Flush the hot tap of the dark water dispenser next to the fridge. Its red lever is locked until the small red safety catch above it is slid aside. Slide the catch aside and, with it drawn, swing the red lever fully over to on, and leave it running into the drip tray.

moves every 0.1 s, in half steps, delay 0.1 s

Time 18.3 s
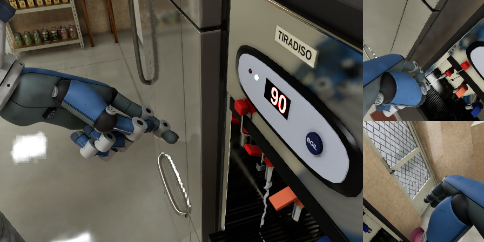C537 R442576253560560553561508421154t526483696i537667699m507668700r478668694e317450227 L473592346566554448468458415000t556376651i550324694m509435604r482440595e425448389

hold
hold
hold
hold
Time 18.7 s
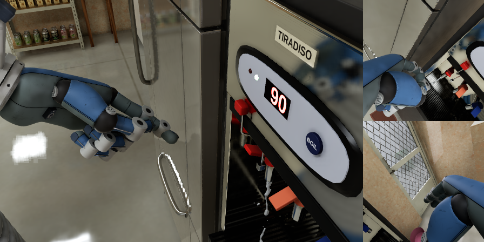C537 R442576253560560553561508421154t526483696i537667699m507668700r478668694e317450227 L473592346566554448468458415000t556376651i550324694m509435604r482440595e425448389

hold
hold
hold
hold
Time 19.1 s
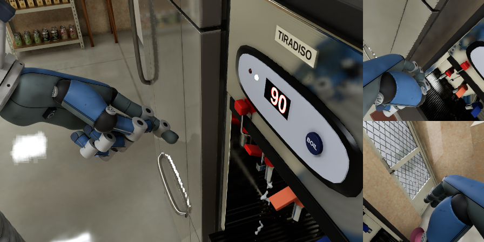C537 R442576253560560553561508421154t526483696i537667699m507668700r478668694e317450227 L473592346566554448468458415000t556376651i550324694m509435604r482440595e425448389

done
